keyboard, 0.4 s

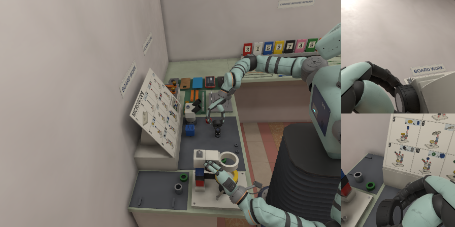R 135 665 749, 7 78 -62, -96 22 17, 35, tips 13 15 104, 18 63 105, 3 64 105. L 71 663 497, -49 28 82, 47 88 -2, 36, tips 13 -15 104, 18 -63 105, 4 -63 105. Base. Camera 1681, -8 62 78, 99 12 0

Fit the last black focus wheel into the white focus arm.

R> a31 r3 s75 k16 e2 l1 x15 thumb 1 -1 0 L> x14
